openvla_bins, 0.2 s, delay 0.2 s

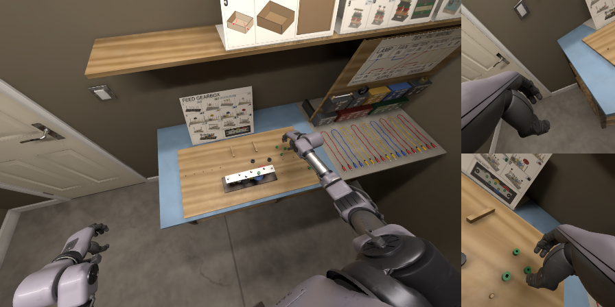R 343 -55 937, -1 47 88, -25 -86 45, 44, tips 15 17 125, 23 76 125, 5 76 125, -11 40 66, -27 37 59. L -477 322 582, 0 47 88, 49 77 -41, 44, tips 15 -18 124, 23 -76 126, 5 -76 125, -13 -76 122, -34 -77 109. Base. Head -29 62. Camera 871, 0 -47 -88

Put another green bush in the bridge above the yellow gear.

129 133 137 128 128 128 78 128 130 128 128 126 128 128 126 128 128 128 128 128 128 128 128 128 128 128 128 128 117 128 128 128 128 128 128 128 128 128 128 128 128 128 128 128 128 128 128 128 128
